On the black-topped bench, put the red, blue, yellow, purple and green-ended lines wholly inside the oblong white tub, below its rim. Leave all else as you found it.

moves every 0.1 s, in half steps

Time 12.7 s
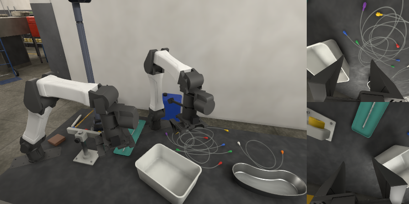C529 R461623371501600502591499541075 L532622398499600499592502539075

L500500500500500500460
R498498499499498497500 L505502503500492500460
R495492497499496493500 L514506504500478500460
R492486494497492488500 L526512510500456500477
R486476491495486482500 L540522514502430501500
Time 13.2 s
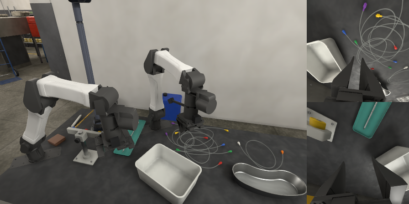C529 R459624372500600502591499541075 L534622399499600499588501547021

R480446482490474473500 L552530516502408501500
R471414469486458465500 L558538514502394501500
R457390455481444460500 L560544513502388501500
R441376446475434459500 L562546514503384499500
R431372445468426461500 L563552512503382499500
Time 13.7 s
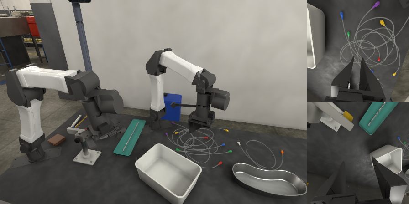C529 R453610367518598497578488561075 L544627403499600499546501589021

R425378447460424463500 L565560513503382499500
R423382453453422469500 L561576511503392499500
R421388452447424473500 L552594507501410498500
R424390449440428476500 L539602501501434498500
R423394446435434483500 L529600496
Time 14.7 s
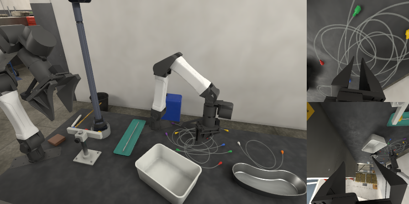C529 R429572352555577468517527595075 L554646405500600499487501599021

R445410457436470505500
R458432467450478508500
R468452474461484508500
R476468484
R480476491
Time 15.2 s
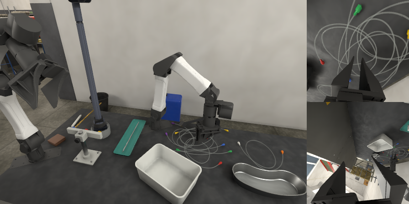C529 R423563348558569457506549587075 L555646405500600499487501599021

hold
hold
R487482500491498500500 L502518505502492501500
L498530504504476500500
L496546503504458500500
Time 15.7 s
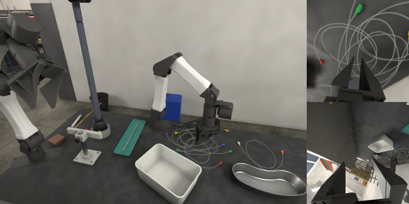C529 R423563347557569456505551586075 L554647405500600499484501599021

L496558505506458501500
L498564504
L505554503
L511540501502484496479
hold
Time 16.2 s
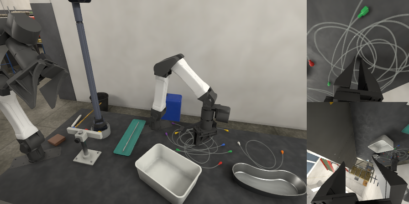C529 R423562347557569455505551586075 L552651407498600503471497596004

hold
hold
L515534487496494494500
hold
hold
R489484504494498499460 L515522487
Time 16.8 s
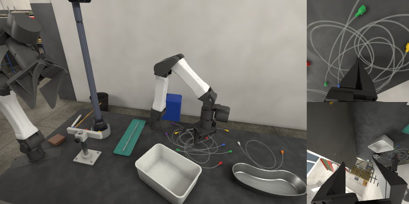C529 R423562347557569455505551586075 L552651407497600503470496595000

R489484504494498499460 L515506487494494493500
R489484504494498499460 L515474487
R488484503494498499465 L516438485
L516388485
L516338485494496495500
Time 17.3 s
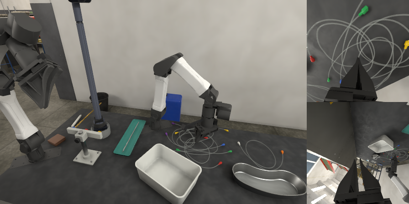C529 R423562347557569455505552586012 L554646406499600502469498595000

L509302491493498492500
L495288502491500491500
L476290513481502480500
L467292520469502468500
L463290522458506454500
